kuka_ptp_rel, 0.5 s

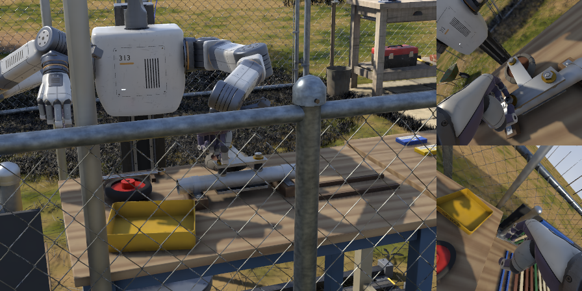R joints 82 44 -57 102 -121 95 -132, 605 -209 221, 0 0 -100, 100 -1 0, 48, tips 15 15 124, 24 78 125, 6 79 125, -10 40 66, -21 39 60. L joints 95 16 -104 45 125 -114 -141, 588 170 101, 0 -1 -100, 99 13 0, 10, tips 17 -29 106, 17 -65 108, 6 -43 74, -10 -40 66, -22 -40 59. Torso joints 594. Base. Camera 2090 -86 651, -94 16 -31, 17 98 -2

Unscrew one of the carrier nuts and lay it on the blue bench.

R: PTP_REL {A1 0.05, A2 0.02, A3 0.05, A4 -0.15, A5 0.09, A6 -0.01, A7 -0.13}
R: GRIP(48.6)
L: PTP_REL {A1 3.53, A2 -2.87, A3 -9.29, A4 0.84, A5 1.92, A6 0.35, A7 -12.43}
L: GRIP(10.3)
SET_torso({t1 -1.0})
